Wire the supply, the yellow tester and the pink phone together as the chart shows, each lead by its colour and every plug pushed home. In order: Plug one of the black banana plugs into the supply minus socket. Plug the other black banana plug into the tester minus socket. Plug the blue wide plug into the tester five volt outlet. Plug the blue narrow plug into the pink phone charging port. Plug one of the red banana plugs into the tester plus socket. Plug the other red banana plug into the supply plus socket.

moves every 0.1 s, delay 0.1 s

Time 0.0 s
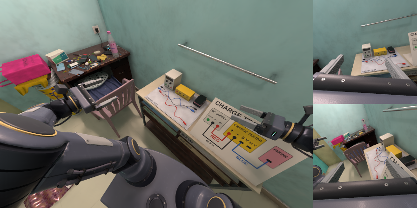C553 R584592315435527571576530558110e582535220 L445586344567517572567528431110e456533260

hold
B501505495
B503518483
B506533467
B509544456
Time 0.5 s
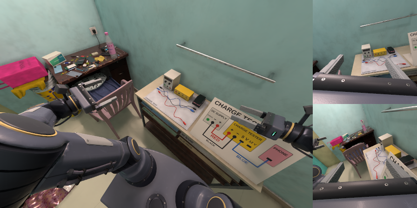C553 R583592315435527571576530558110e582536220 L445586344567517572567529431110e456533259

B511549451
L500500501 B510546455
B507535464
R502500498 B504520479
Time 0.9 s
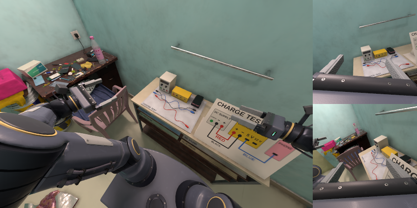C553 R584592315436528571576530557110e584535219 L445587343567517572567528431110e458533257

hold
hold
hold
hold
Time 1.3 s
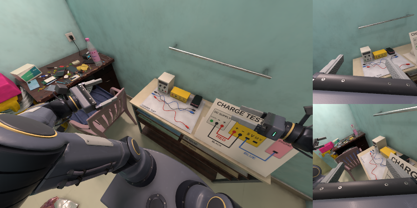C553 R584592315436527571576530557110e581535220 L445586344567517572567528431110e455533260

hold
hold
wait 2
L500501501
L500503504498499500500
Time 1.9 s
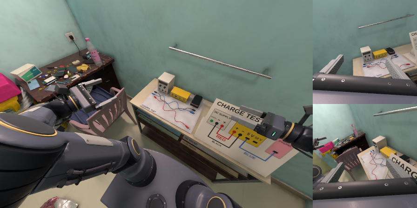C553 R584592315435527571576530558110e582535220 L445586344567517572567528431110e456533260

L501506509496499500500
L502509514494498500500
L503514519493497500500e493500506
L504517522491497500500e491500508
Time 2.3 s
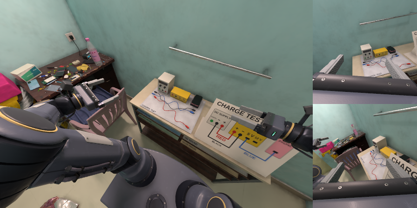C553 R584592315435527571576530557110e582535220 L446590349565522573569524431110e455533262

L506519525490496500500e491499510
L507522529488495501500e490499512
L510525530488494501500
L512527532487493501500
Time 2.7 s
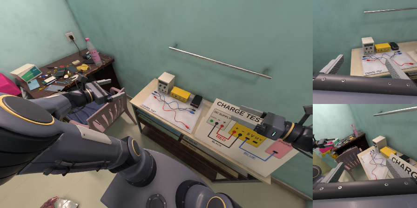C553 R584592315435527571576530557110e582535220 L449599361561534572572513432110e450533266

L515528531487492502500
L518528532487491502500
L520528530487490502500
L523528528488490503500
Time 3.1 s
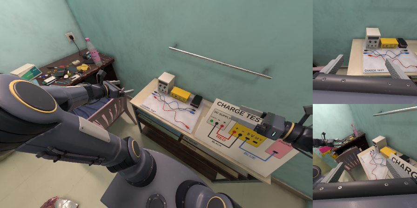C553 R584592315436527571576530557110e582535219 L456611374552549570580502440110e446533275

L526526525489489503500
L528524522491488503500
L529522519492488503500
L530520515493488503500
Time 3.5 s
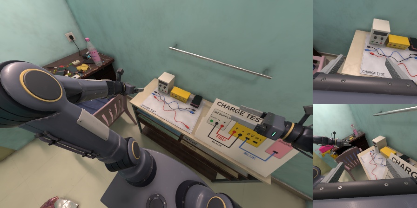C553 R584592315436527571576530557110e582535219 L467623385538562569589497454110e442534285

L531516511495488503500
L532513506496488503500
L531509502497488502500
L529506499499488502500
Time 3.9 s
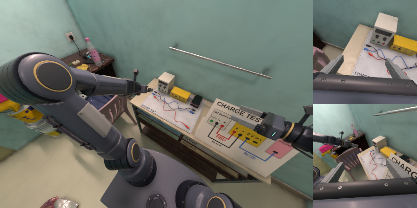C553 R584592315436527571576530557110e582535219 L481630390523569569596498471110e441536297

L527503497500489502500e502506524
L525501494501489501500e502507523
L522499492502490501500e504507521
L521497491502492501500e506506518
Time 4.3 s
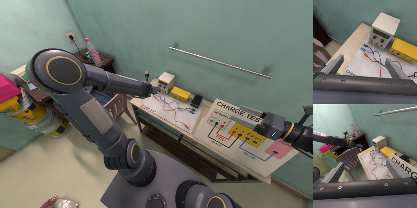C553 R584592315435527571576530557110e582535219 L493631388509569572599500487110e442539307

L518496490502492500500e506505516
L515495490503493500500e506505515
L512495491503494500500e505505513
L511495491502495500500e505504511
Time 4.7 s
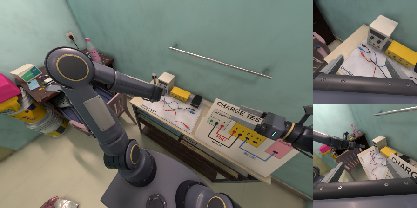C553 R584592315435527571576530557110e581535219 L500630384501566575600501499110e445541314

L508496492502496499500e505503509
L505497494502497499500e503502507
L503498496
L502498498
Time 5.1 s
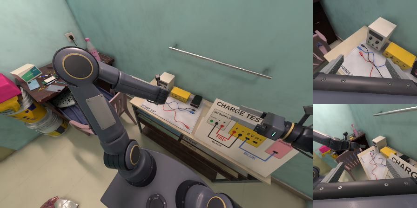C553 R584592315435527571576530557110e581535219 L504629381497565576600500504110e446542318

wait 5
L499499499
hold
hold
L501509507501496501500
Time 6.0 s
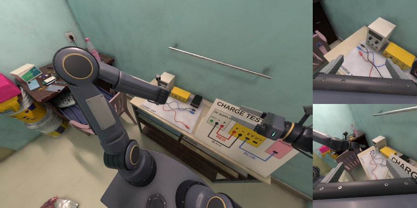C553 R584592315435527571576530557110e581535219 L504628381497565576600500504110e446542318

L503520516502493501500
L506531524503490501500
L506536528504488501460
L507539530505487501460
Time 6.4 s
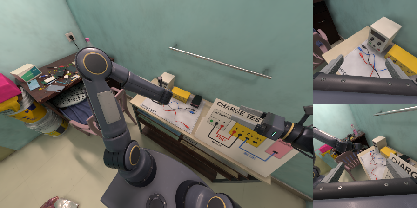C553 R584592315436527571576530557110e582535219 L505636388489563577599501514110e453549331

L507541531505486501460
L508541531504486501460
L507538529504487501460
L505529523504490500460
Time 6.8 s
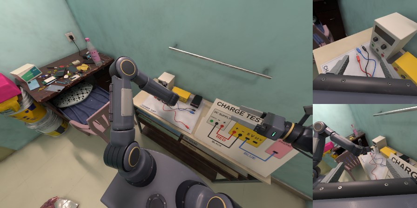C553 R584592315436527571576530557110e581535219 L509654401472558577594501534075e468567349

L504521516503493500460
L502510508502496500460
L500503502
L499499500500500500500
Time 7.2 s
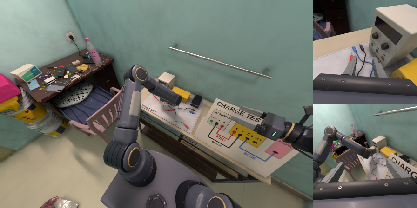C553 R583592315436527571576530557110e581535219 L510664409462554575589500545032e476578355

hold
L500499499
hold
hold
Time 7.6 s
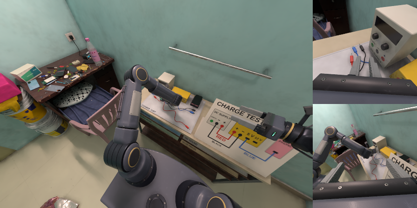C553 R583592315435527571576530557110e581535219 L510664409462554575589500545020e476579355

hold
L495506510497503498500
L491514521494506497500
L487519528493508497500
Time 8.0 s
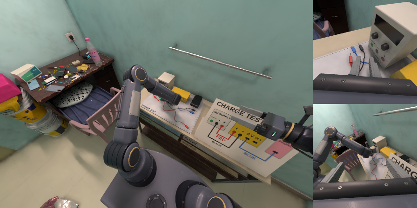C553 R583592315435527571576530557110e581535219 L509666412465557574591500542020e475579355

L489521526493509497500
L492519517495506497500e485513506
L496516508
L499509501
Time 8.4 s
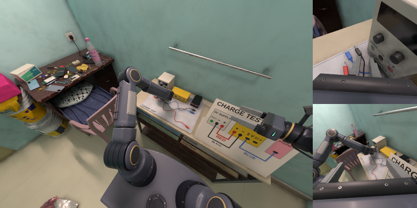C553 R584592315435527571576530557110e581535219 L506675421474564572594500534020e467583357

hold
hold
L499501499500500500479
hold
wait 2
